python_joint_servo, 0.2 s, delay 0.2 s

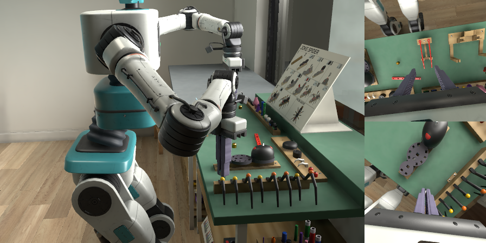R joints 45 55 -62 132 -115 98 36, 316 -212 37, 0 0 -100, 56 -83 0, 4. L joints 100 47 -102 115 -85 83 -113, 410 192 138, 0 0 -100, -2 100 0, 64. Torso joints 329. Base. Camera 161 -1146 497, 4 95 -31, 100 -5 -2
right.servo_j([0.790, 0.956, -1.091, 2.305, -2.014, 1.709, 0.621])
right.gripper.move(0.004)
left.servo_j([1.753, 0.827, -1.778, 2.001, -1.489, 1.457, -1.966])
left.gripper.move(0.064)
torso.move(0.329)
base.move(0.000, 0.000, 0.000)

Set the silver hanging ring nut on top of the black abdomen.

right.servo_j([1.188, 0.797, -1.206, 2.143, -1.755, 1.778, 0.292])
right.gripper.move(0.000)
left.servo_j([1.755, 0.827, -1.777, 1.998, -1.487, 1.458, -1.969])
base.move(0.000, 0.000, 0.001)
